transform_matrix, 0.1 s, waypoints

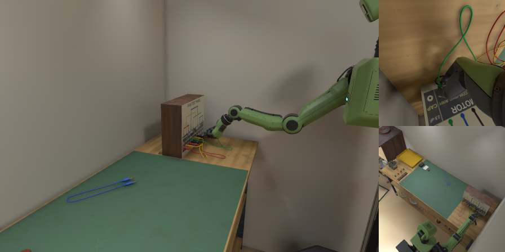R 762 -154 55, 88 -36 -30, -3 59 -80, 0, tips 13 37 124, 16 58 126, 6 44 66, -10 42 59. Base. Camera 277 1049 478, 43 -86 -28, -89 -45 1
matrix: -0.470 -0.031 0.882 0.762 -0.718 0.594 -0.362 -0.154 -0.513 -0.804 -0.302 0.055; gripper: 0.000; thumb: 0.013 0.037 0.124; index: 0.016 0.058 0.126; middle: 0.006 0.044 0.066; ring: -0.010 0.042 0.059
base: 0.000 0.000 0.000

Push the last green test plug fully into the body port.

matrix: -0.469 -0.032 0.883 0.764 -0.718 0.595 -0.360 -0.152 -0.514 -0.803 -0.303 0.054; thumb: 0.015 0.045 0.122; index: 0.017 0.051 0.124
base: 0.000 0.000 -0.001
